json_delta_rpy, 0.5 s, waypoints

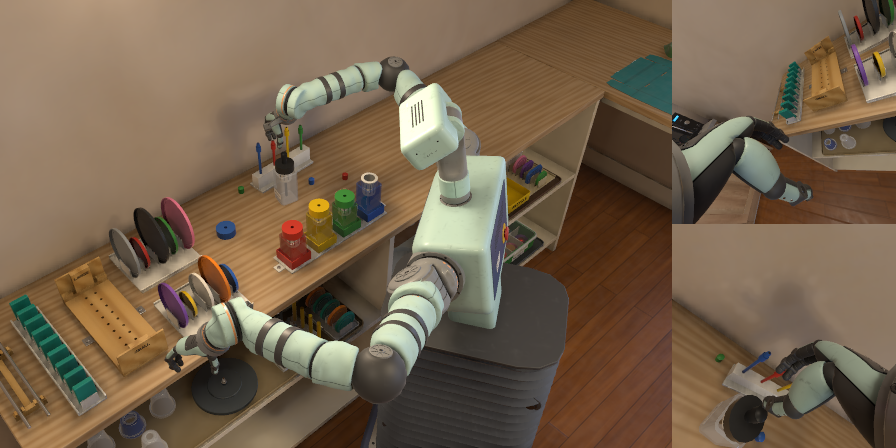R 602 -297 199, 0 1 -100, 73 -69 -1, 32, tips 13 17 104, 20 62 105, 5 62 105. L 485 465 201, 0 0 -100, -99 -14 0, 60, tips 13 -3 104, 20 -75 105, 6 -76 105. Base. Camera -23 1183 1361, 21 -70 -68, -96 -29 0

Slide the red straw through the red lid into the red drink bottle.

{"right": {"position": {"x": 38.6, "y": -71.9, "z": -18.0}, "rotation": {"roll": -0.3, "pitch": -0.1, "yaw": -7.4}, "grip": 0.41, "thumb": {"thumb_x": 0.3, "thumb_y": -0.1, "thumb_z": -0.2}, "index": {"index_x": 0.0, "index_y": 0.5, "index_z": -0.1}, "middle": {"middle_x": 0.0, "middle_y": -0.6, "middle_z": 0.0}}, "left": {"position": {"x": -0.2, "y": -0.1, "z": 0.2}, "thumb": {"thumb_x": 0.1, "thumb_y": 0.3, "thumb_z": 0.1}, "index": {"index_x": 0.0, "index_y": -0.2, "index_z": 0.0}, "middle": {"middle_x": 0.0, "middle_y": -0.5, "middle_z": 0.0}}, "base": {"forward": 0.0, "left": -0.1, "turn_left": 0.0}}
